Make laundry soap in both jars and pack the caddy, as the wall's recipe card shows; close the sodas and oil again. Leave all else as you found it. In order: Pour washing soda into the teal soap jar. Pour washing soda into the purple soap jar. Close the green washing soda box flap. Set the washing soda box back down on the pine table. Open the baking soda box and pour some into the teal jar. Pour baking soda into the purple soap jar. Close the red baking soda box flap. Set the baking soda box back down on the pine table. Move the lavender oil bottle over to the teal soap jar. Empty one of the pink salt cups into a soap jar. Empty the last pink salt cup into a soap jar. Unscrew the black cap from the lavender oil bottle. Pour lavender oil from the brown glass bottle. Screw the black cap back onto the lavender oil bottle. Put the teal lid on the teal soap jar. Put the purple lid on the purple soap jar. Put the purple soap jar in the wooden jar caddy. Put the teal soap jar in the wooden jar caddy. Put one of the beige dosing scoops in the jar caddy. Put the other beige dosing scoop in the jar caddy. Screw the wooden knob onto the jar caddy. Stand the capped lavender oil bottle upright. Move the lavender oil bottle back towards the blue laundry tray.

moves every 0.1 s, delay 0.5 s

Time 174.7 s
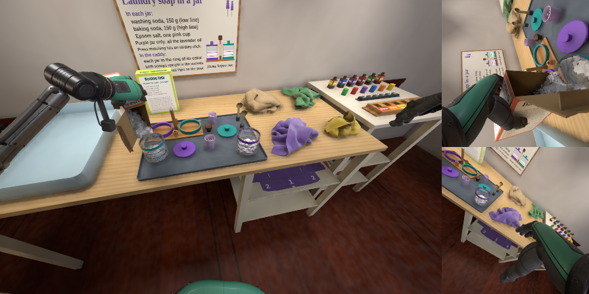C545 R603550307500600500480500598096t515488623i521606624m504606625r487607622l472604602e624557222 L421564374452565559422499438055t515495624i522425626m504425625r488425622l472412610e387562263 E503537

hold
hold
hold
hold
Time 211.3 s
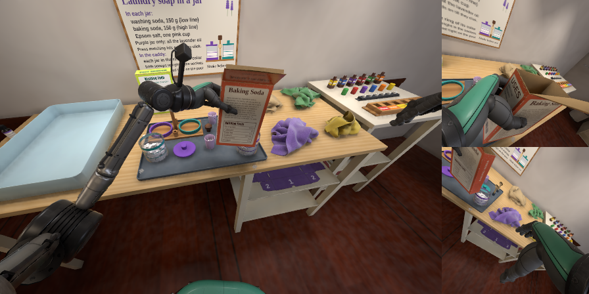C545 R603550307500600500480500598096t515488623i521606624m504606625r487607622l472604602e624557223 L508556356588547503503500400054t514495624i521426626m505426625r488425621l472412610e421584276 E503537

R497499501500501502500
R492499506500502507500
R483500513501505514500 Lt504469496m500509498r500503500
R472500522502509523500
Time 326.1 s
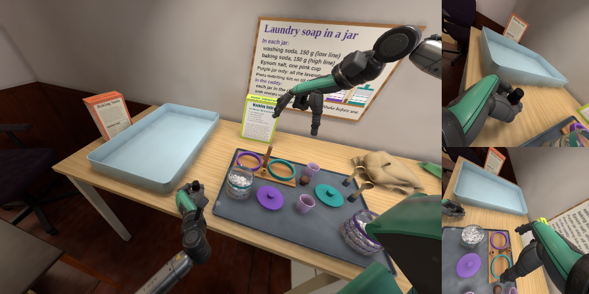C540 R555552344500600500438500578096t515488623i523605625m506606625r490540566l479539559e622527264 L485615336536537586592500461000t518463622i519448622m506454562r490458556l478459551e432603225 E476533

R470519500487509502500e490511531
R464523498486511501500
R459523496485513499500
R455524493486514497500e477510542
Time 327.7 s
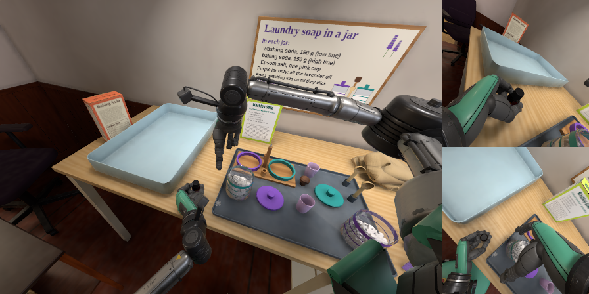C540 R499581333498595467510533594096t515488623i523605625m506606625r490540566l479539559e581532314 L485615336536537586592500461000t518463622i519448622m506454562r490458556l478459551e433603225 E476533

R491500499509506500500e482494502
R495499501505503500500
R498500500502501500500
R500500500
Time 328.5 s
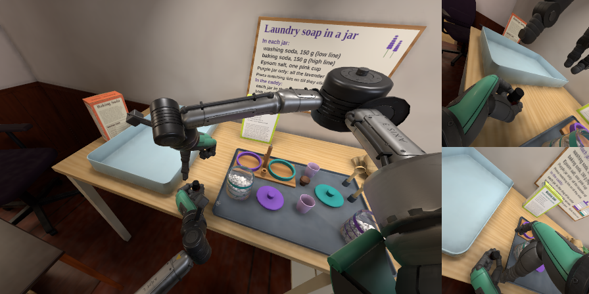C540 R486583332500600500539500592096t515488623i523605625m506606625r490540566l479539559e559525319 L485615336536537586592500461000t519462622i518448622m506454562r490457556l478459551e433603225 E476533

R498520498t500513502i500492501m500493500e493497500
R497531497t500516501i500488501m500488500e491504501
R497537497i501489500m500488500
R497533497t500509500i501491500m500488500
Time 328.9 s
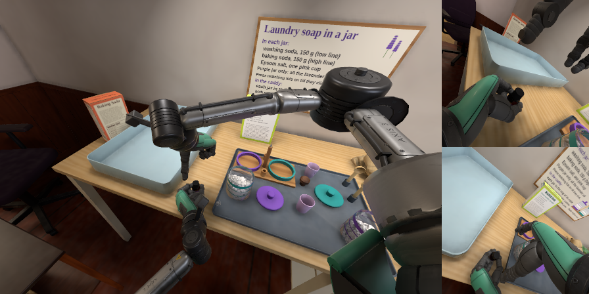C540 R486583332500600500539500592096t515488623i523605625m506606625r490540566l479539559e560525319 L485615336536537586592500461000t519462622i518448622m506454562r490457556l478459551e433603225 E476533

R498524498t500511500i500491500m500488500
R499513499t500514500i500490500m500488500
Rt500511500i500490500m500488500
Rt500503500i500490500m500489500
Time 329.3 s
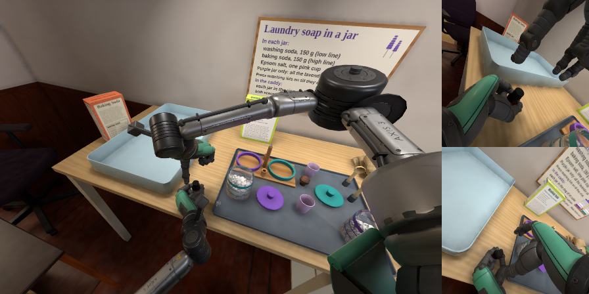C540 R485593331500600500539500592077t515503625i523594626m506597625r490540566l479539559e556528320 L485616336536537586592500461000t519462622i518448622m506454562r490457556l478459551e433603225 E476533

Rt500502500i500495500m500495500
Rt500499500m500499500
Rt500505499i500497499m500498499r500501499l500500499
R500501501t500502500m500498500r500501500l500499500
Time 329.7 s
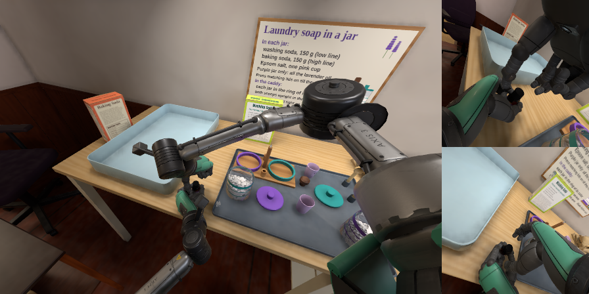C540 R484602330500600500539500592050t515516625i524582626m506582626r490540566l479539559e555531320 L485616336536537586592500461000t519462622i518448622m506454562r490457556l478459551e433603225 E476533

R500505502t500503499i500497499
R500510503t501506499i500496499m500496499r500500498l500500499
R500512503499500500500t500500501i500500501m500499500r500499500l500501500
R500510503t500498501i500501501m500501500r500500501l500500501 Lt499474488i503520490
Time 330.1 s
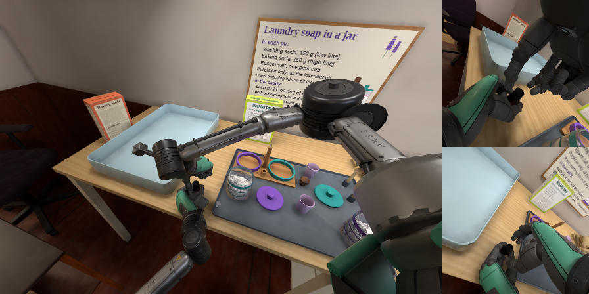C540 R484602330500600500539500592041t515519625i524575626m506575626r490540566l479539559e555531320 L485616336536537586592500461000t519462622i518448622m506454562r490457556l478459551e432603225 E476533

R500506502
R500502501
hold
hold
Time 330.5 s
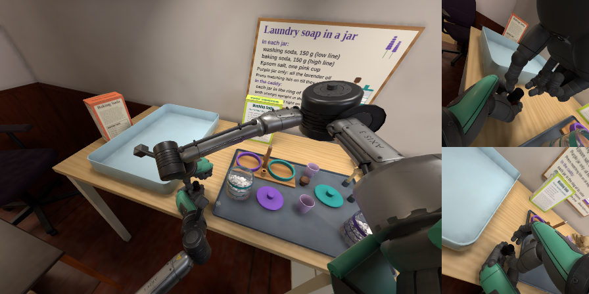C540 R484605331500600500539500592031t515524624i524570625m506571625r490540565l479539559e554533320 L485616336536537586592500461000t519462622i518448622m506454562r490457556l478459551e432603225 E476533

Rt500505500i500496500m500497500
Rt500507500i500494500m500495500
Ri500494500m500495500
Rt500506500i500494500m500495500
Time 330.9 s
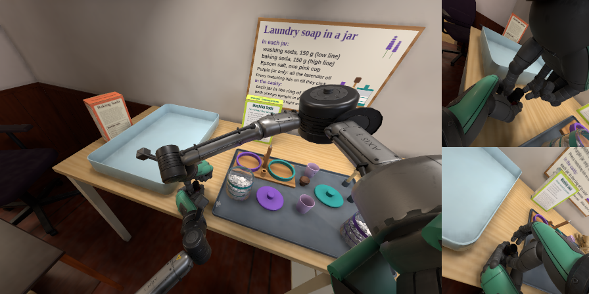C540 R484607331500600499539501592036t515521625i524572626m506573625r490540566l478539560e554534320 L485616336536537586592500461000t519462622i517448622m506454561r490457556l478459551e432603225 E476533

Rt500505500i500494500m500495500
Rt500505500i500494500m500495500
Rt500506499i500499499m500495500
Rt500501499m500498500
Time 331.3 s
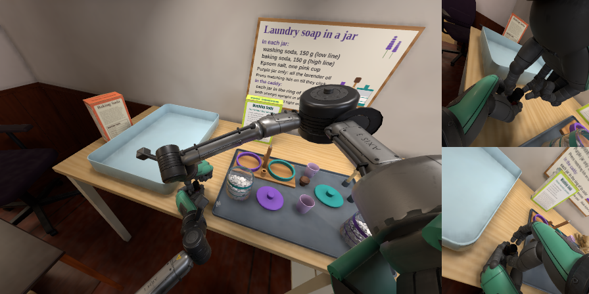C540 R484607331500600499539501592027t515526625i524567626m506569625r490541566l478539560e554534320 L485616336536537586592500461000t519462622i517448622m506454561r490457556l478459551e432603225 E476533

Rt500505498i499495499m500499499r500500499l500500499
R500500500t501509497i499492498m500497498r500500497l501500497
hold
Ri499494498r500500497l501501497
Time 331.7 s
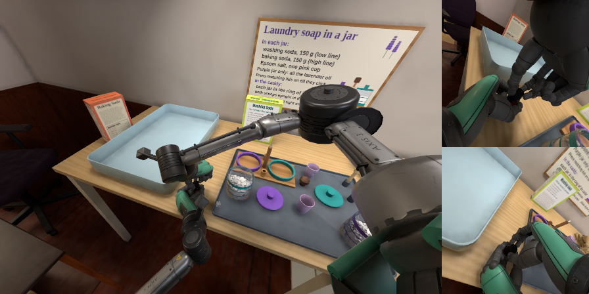C540 R484607331500600499539500592016t515531625i524562626m506563625r490541566l478539560e554534320 L485616336536537586592500461000t519462622i517448622m506454561r490457556l478459551e432603225 E476533

Rr500500497l501500497
Rl500500498
Rr499500497l500500498
Rt500506499i499496499r500500498
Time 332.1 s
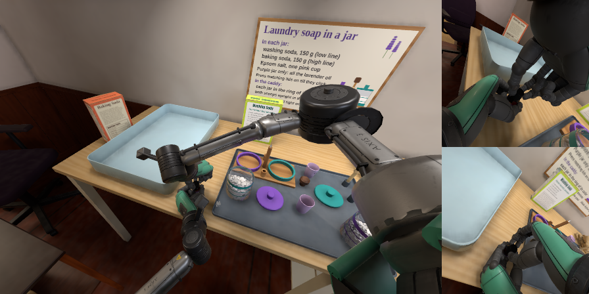C540 R484607331500600499539501592015t515533624i524562626m506563625r490540564l479539558e554534320 L485616336536537586592500461000t519462622i517448622m506454561r490457556l478459551e432603225 E476533

Rt500502500i500499500m500499500r500500501l501500500
Rt500499500i500501500m500501500l501500501
Rt500499500i500501500m500502500
Rt500498500i500502500m500502500l500500501
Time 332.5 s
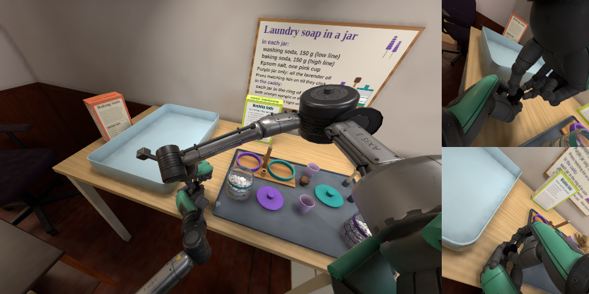C540 R484607331500600499539501592014t515533624i524562625m506563625r490540560l479539554e554534320 L485616336536537586592500461000t519462622i517448622m506454561r490457556l478459551e432603225 E476533

Rt500497500i500502500m500503500 Lt498474488
Rt500496500i500504500m500503500
Rm500502500
Rt500498500r500500502l500500502
Ri499501500
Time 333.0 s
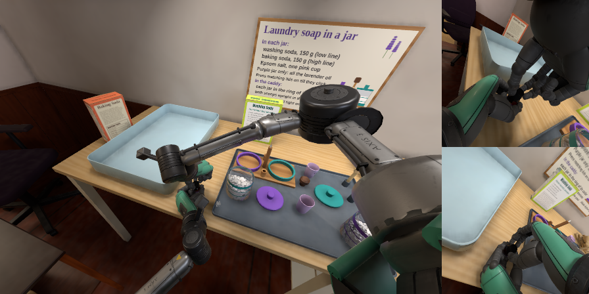C540 R484607331500600499539501592018t515531624i525563626m506565625r491540562l479539555e554534320 L485616336536537586592500461000t519462622i517448622m506454561r490457556l478459551e432603225 E476533

Rt500499500r500500502
R501500501t500499500r500500502l500500502
R502500502
Rr500500502
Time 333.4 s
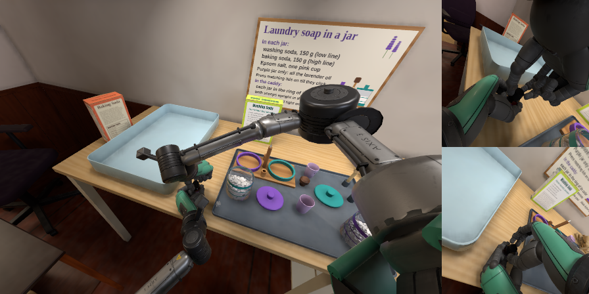C540 R484607331500600499539501592025t515527624i525567626m506568625r491540562l479539556e554534320 L485616336536537586592500461000t518462622i517448622m506454561r490457556l478459551e432603225 E476533

Rl500500501
R500500500
hold
Rt500504500i500495500m500497500
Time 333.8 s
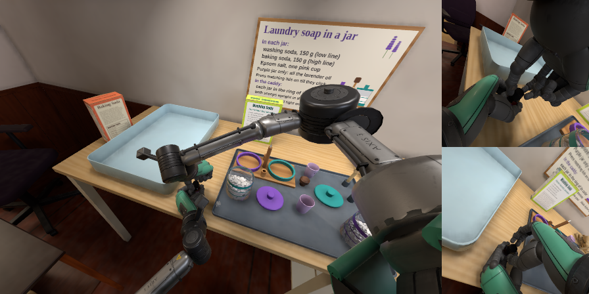C540 R485607331500600499539501592026t515526624i524568626m506568625r491540565l479539558e555534320 L485616336536537586592500461000t518462622i517448622m506454561r490457556l478459551e433603225 E476533

Rt500505500i500493500m500495500
Rt500505500i500493499m500495500
Rt500505500i500493499m500495500
Rt500499500i500498500m500495500
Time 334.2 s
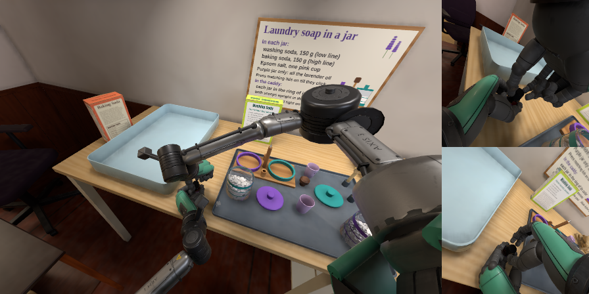C540 R485607331500600499539501592026t515526624i524568626m506568625r491540566l479539560e555534320 L485616336536537586592500461000t518462622i517448622m506454561r490457556l478459551e433603225 E476533

Rm500495500
Rt500503499i499497499m500499499
Rt501509498i499495499m500499499r499500499l500500499
Rt501512497i499494498m500498498r500500497l501500497
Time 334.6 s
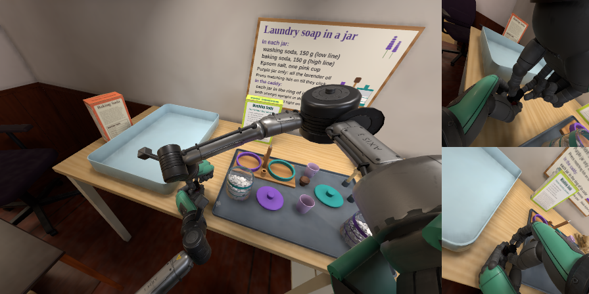C540 R485607331500600499539501592017t515530625i524562626m506563625r491540566l479539560e555534320 L485616336536537586592500461000t518462622i517448622m506454561r490457556l478459551e433603225 E476533

Rm500497498r500500497
Rr500500497l501501497
Ri499493498m499496499r500500497l501500498
Rr500500497l500500498 Lt497474488
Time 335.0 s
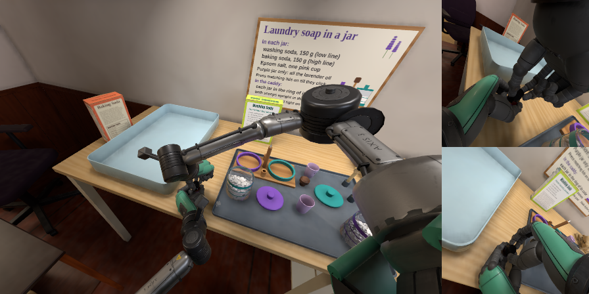C540 R485607332500600499539501592016t515529625i524561626m507560625r491540566l479539560e555534320 L485616336536537586592500461000t518462622i517448622m506454561r490457556l478459551e432603225 E476533

Rr500500497l500500498
hold
Rt502513496i498492497m500496498r500501497l500501498
Rt502519494i498488496m500493497
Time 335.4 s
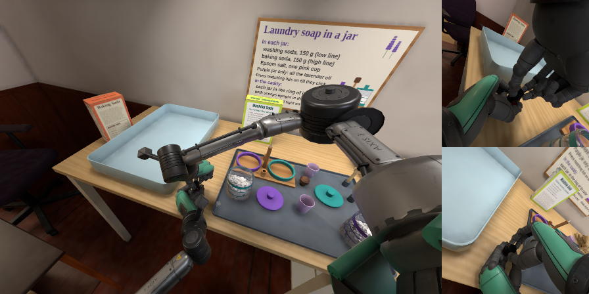C540 R485607331500600499539501592014t515531624i524561626m507560625r490540563l479540556e555534320 L485616336536537586592500461000t518462622i517448622m506454561r490457556l478459551e432603225 E476533

R500500501500495500500t503522493i497487496m500491496l500501498e503495500
R500500501500475500500t503522492i497487495r499501499e519490498
R500500501500455500500r499501499l500501499
R501500501500447500500t501518494i498488496m500495498l500501499e548491491
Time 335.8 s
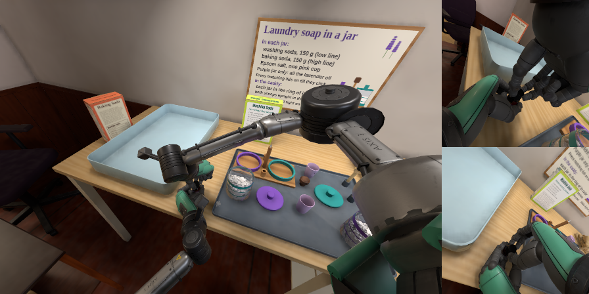C540 R485607331500600499539501592014t515531624i524561626m506559625r490540559l479540554e555534320 L485615336536537586592500461000t518463622i517448622m506454561r490457556l478459551e432603225 E476533

R500500501499445501500t498518494i498487496r500501499
R499499501499444500500t495520493i498485495e544495485
R498500500500446500500t493523492i498483494m500498499r500501499
R498500500500454501500t493524491i498480493m500498499e518488490
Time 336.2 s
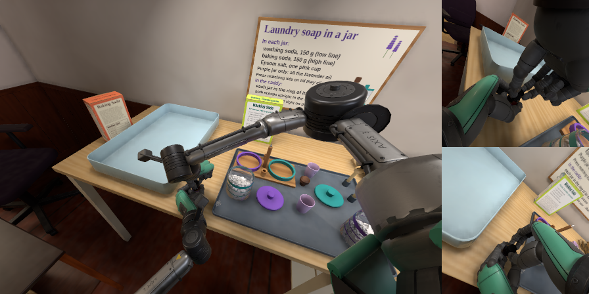C540 R485607332500600499515501599012t516532624i524562626m506558624r490541557l478541552e564531319 L485615336536537586592500461000t518462622i517447622m506454561r490457556l478459551e433603225 E476533

R499500499499461501500t492524491
R498499499499466501500i497479492m500502501
R498499500500477501500t492522491
Re497493501
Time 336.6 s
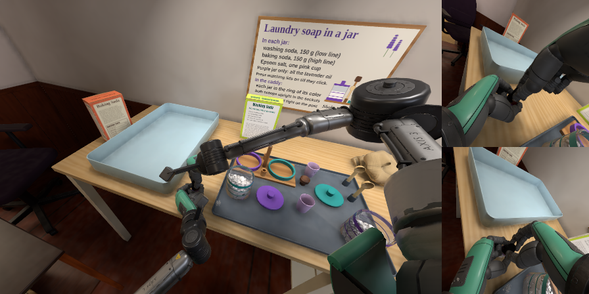C540 R485606332502600499438502578010t521533624i523563626m506553623r490542556l478542551e581527313 L485614336536537586592500462000t518462622i517447622m506454561r490457556l478459551e432603224 E476533

Rt491522491i496478492m501503502
hold
R499500499499498500500t491521491i496483494m501504502
R499500498497485499500t492518493i496485495
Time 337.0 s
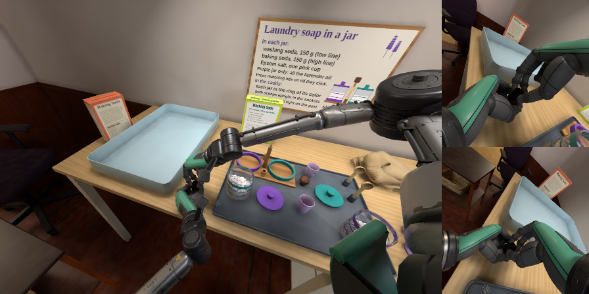C540 R485607332501600500407501535007t521535624i525564627m505551622r490543556l478542551e583523312 L485615336535537586593500462000t518463622i517447622m506454561r490457556l478459551e433603225 E476533

R499500498494470499500t501513495i496487495
R500500499496456500500t506507498
R501500500502443501500t510508498i496489497m500499499
R501500500503441502500t509508498i497490497
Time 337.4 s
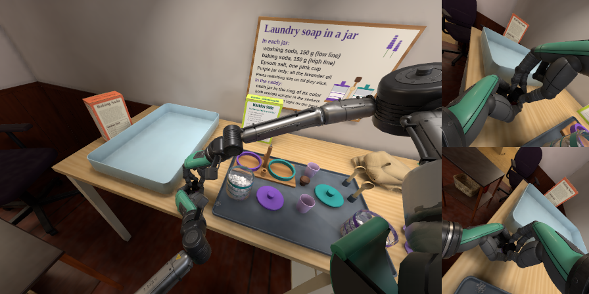C540 R485607332500600500405500531008t513535624i526562626m505555623r490543556l478542551e583522312 L485615336535537586592500462000t518463622i517448622m506454561r490457556l478459551e432603225 E476533

R500500499501445502500t507508498m500501500
R500500499500448501500t505507498m501502501
R500500500500449500500t504507498
R500500501500452499500t504506498i497489497m500502501
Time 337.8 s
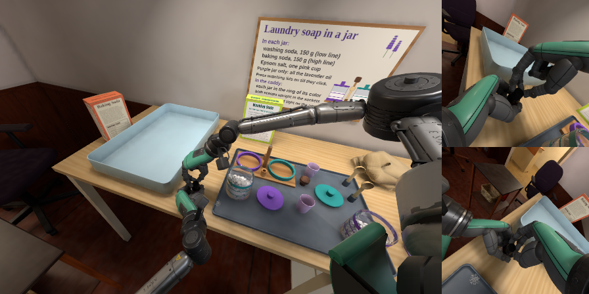C540 R485607332502600498401502483004t507539622i526563626m506554623r490543556l478542551e580531315 L485615336536537586592500461000t517463622i517448622m506454561r490457556l478459551e433603225 E476533

R501500501500470499500t503504499i497491497m500503501
hold
Ri498490497
R502500501500500499500t503506498m500501501 Lt499473487i504518491
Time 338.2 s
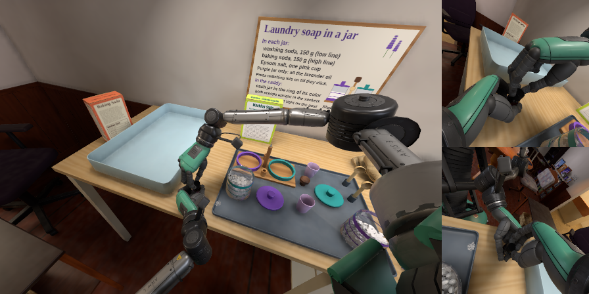C540 R485606332500600501445501416006t509538623i526564627m506554623r490543556l478542551e564538319 L486615336536537586592500461000t516463622i517448622m506454561r490457556l478459551e433603225 E476533

Rt503508497m500499500
Rt502508497 L497505500
Rt502506499i499492498e500494500
R501500501t501501500i500498500m500499500
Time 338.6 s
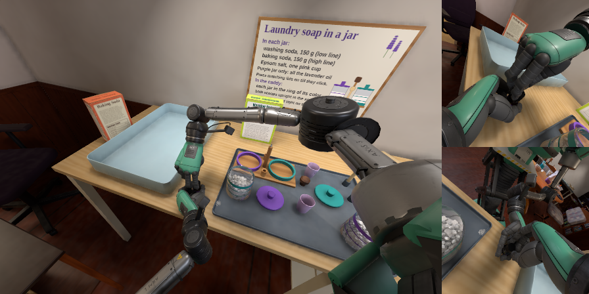C540 R485606332500600501479501402007t509537623i524564626m506556623r490543556l478542551e557539320 L486615336536537586592500461000t516463622i517448622m506454561r490457556l478459551e433603225 E476533

R501500501t501499500i500501500m500501500
Rt501498500i499502500m500502500
Rt501498500i499502500m500503500
Rt501497500i500502499m500503500
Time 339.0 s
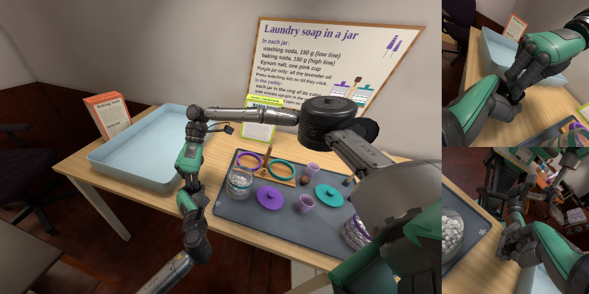C540 R485606332500600501479501402007t508538622i525563626m506556624r490543556l478542551e556538320 L486615336536537586592500461000t516463622i517448622m506454561r490457556l478459551e433603225 E476533

Rt502494500i500505499m500507500r500499501l500499501
Rt504490501i500506499m500513501r500497503
Rt505491502i499504500m501514502r500498506l501498505
Rt504493502m501508501l501499503
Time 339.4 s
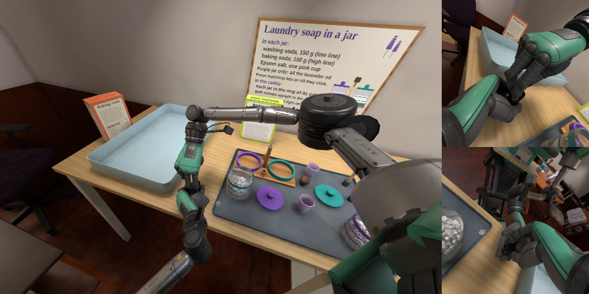C540 R484607332500600501479501402010t508536622i525566627m506557624r490543556l478542551e556538320 L486615336536537586592500461000t516463622i517448622m506454561r490457556l478459551e433603225 E476533

R500500500500503500500t503497501m500501501r500500503l501499506
R499500499500520500500m500498500r500500502
R499500497500538501500i500499500r500500502l500499504
R500500498500547501500r500500502e544495492
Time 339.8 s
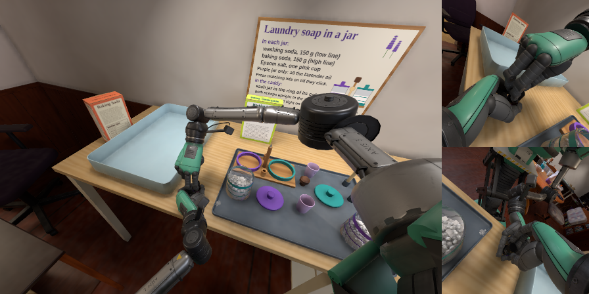C540 R485607332500600501479501402026t511528623i524571626m506568624r490540558l478541552e556538320 L485615336536537586592500461000t517463622i517448622m506454561r490457556l478459551e433603225 E476533

R500500499500548500500t500499500r500500502
R500500500499548500500r500500502e538489488
R499499501500548501500
R499499501500542501500
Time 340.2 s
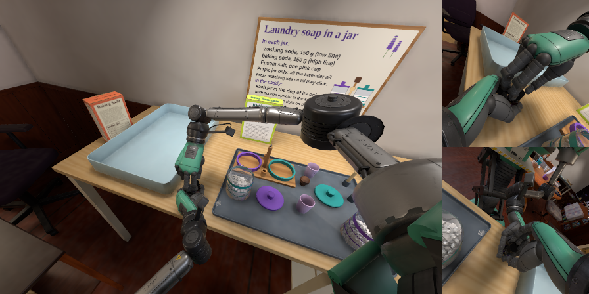C540 R485607332501600501459501409033t515523624i524572626m506571625r490540563l479539558e564538319 L485615336536537586592500461000t517463622i517448622m506454561r490457556l478459551e433603225 E476533

R500500500500536501500e515481492
R500500500500534500500e510485494
R500500500500533500500e510500495
R500501500500532500500e510512496
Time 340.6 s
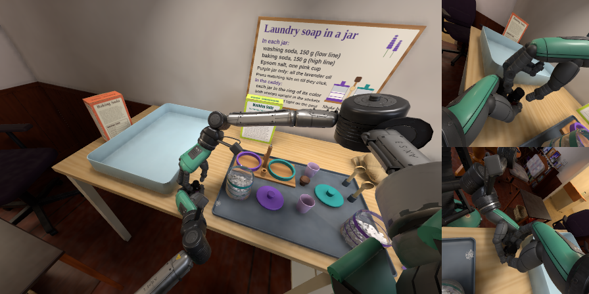C540 R485607332501600500409501458033t515523624i524571626m506571625r490540565l478539560e580533315 L485615336536537586592500461000t517463622i517448622m506454561r490457556l478459551e433603225 E476533

R500500501500533500500e508521497
R499499502501540500500e503528499
R499500502501546500500
R499499502501548500500
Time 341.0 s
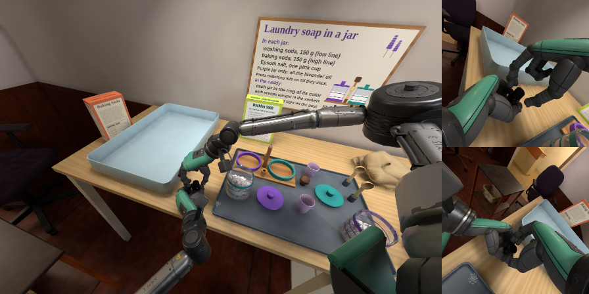C540 R485606331501600500401501511033t514523624i524571626m506571625r490540566l478539560e585529312 L485615336536537586592500461000t517463622i517448622m506454561r490457556l478459551e433603225 E476533

R499500501501544500500
R500500501501527500500
R500500501 Lt498472486i504517491
hold
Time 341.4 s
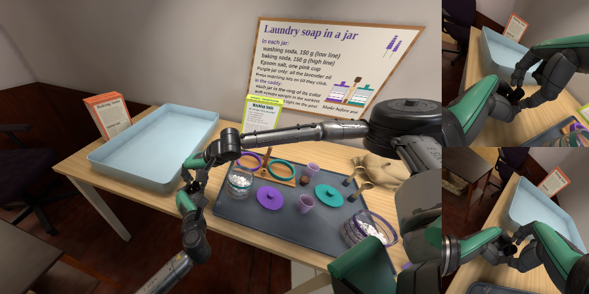C540 R485607331501600499421501561033t514523624i524571626m506571625r490540566l478539560e585539312 L485616336536537586592500461000t517463622i517448622m506454561r490457556l478459551e432603225 E476533

hold
hold
Rt501501500i500498500
Rt501505500i500493500m500495500
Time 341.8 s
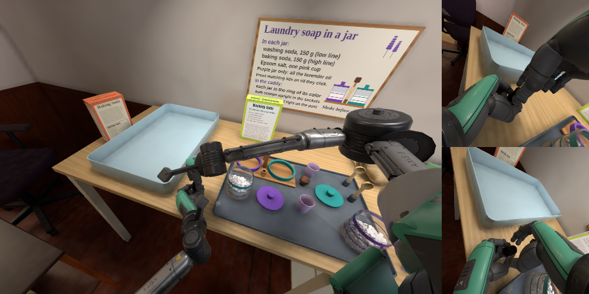C540 R485606332499600500460500592033t514523624i524571626m506571625r490540566l478539560e579542315 L485616336536537586592500461000t517463622i517448622m506454561r490457556l478459551e433603225 E476533

hold
Rt500505500i500493499m500495500
Rt500504500i500493499m500495500
Rt500504500i500494500m500495500
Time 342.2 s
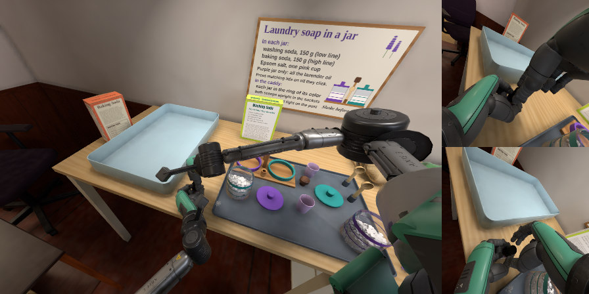C540 R485607332500600500460500592033t515523624i524571626m506571625r490540566l478539560e579542315 L485616336536537586592500461000t517463622i517448622m506454561r490457556l478459551e433603225 E476533

Rt499500500i500495500m500495500
Rt500499500i500501500m500495500
Rm500495500
Rt500502500i500499500m500499500
